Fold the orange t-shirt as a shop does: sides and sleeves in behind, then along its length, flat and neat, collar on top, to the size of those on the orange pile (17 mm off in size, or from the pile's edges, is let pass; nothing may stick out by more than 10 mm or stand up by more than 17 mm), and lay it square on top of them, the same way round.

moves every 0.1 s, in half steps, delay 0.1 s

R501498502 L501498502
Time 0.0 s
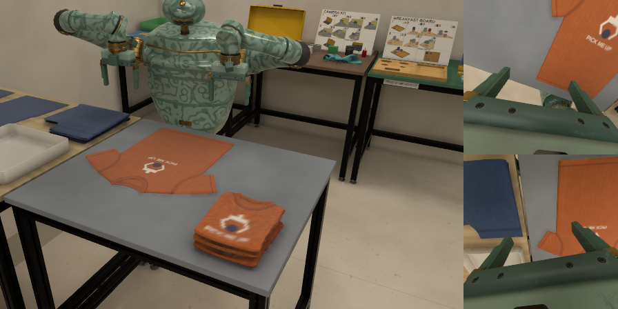C527 R403622615500600499597499474110e346574659 L502621578500600500404500526110e561588613

L501498490498500501500
L503494475496500500500
L504492459494500502500
R498500501 L505490449492500503500
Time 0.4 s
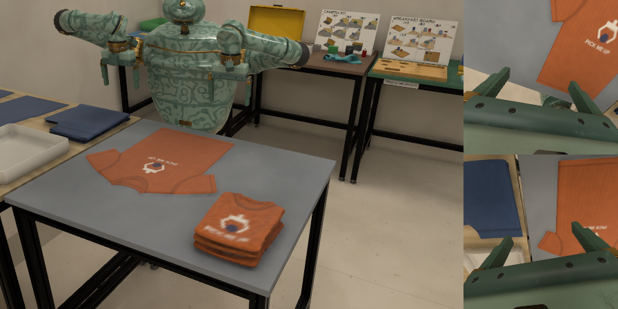C527 R403622615500600499597499474110e346574659 L502620574500600498404500526110e561588613

L505490442491500501500
L506488436489500502500
L507488429488500503500
L509486425488498503500
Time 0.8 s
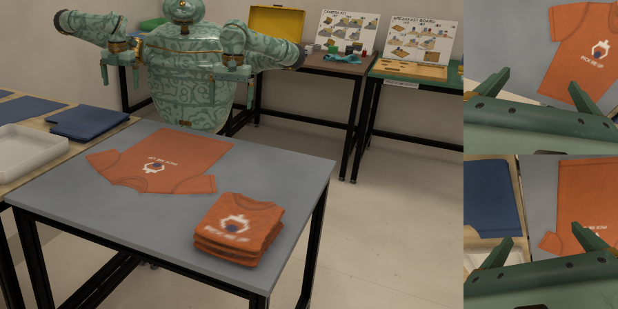C527 R403622615500600499597500474110e346574659 L504617558497600491404500526110e555589609

L508486424488498503500
L507486422487500501500
L506486425487500501500
L507486429488500503500
